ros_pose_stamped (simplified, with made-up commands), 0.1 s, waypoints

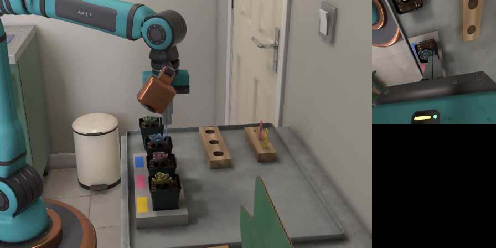R 519 -292 151, 0 -1 -100, 100 -4 0, 1. Camera 395 -1440 651, 14 90 -41, 99 -15 -1
pose: {position: {x: 0.5194, y: -0.2917, z: 0.1507}, orientation: {x: 0.722, y: 0.692, z: -0.004, w: 0.001}}
gripper: {position: 0.0006}

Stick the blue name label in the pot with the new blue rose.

pose: {position: {x: 0.5195, y: -0.2921, z: 0.1332}, orientation: {x: 0.725, y: 0.689, z: 0.000, w: -0.001}}
gripper: {position: 0.0001}
